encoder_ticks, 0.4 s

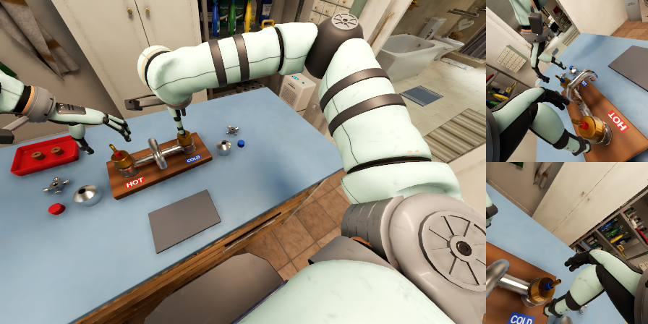R joints 110 51 -89 105 97 -97 127, 555 -94 146, 0 0 -100, 96 -27 0, 71, tips 13 -2 105, 20 82 105, 5 82 105. L joints 98 58 -78 88 139 -67 -19, 547 89 146, 0 0 -100, -16 99 0, 69, tips 15 1 104, 20 -80 105, 5 -80 105. Torso joints 212. Base. Camera 150 -40 466, 49 -36 -79, -49 -87 8
3301,2632,1037,3244,3149,949,3488,71,13,-2,105,20,82,105,5,82,105,3161,2708,1161,3051,3625,1288,1836,69,15,1,104,20,-80,105,5,-80,105,212,0,0,2048

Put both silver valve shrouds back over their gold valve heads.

3264,2811,1050,3381,3106,1016,3381,71,13,-3,105,20,81,105,5,81,105,3172,2884,1104,3203,3554,1388,1948,71,13,3,105,20,-81,105,5,-82,105,213,0,0,2048
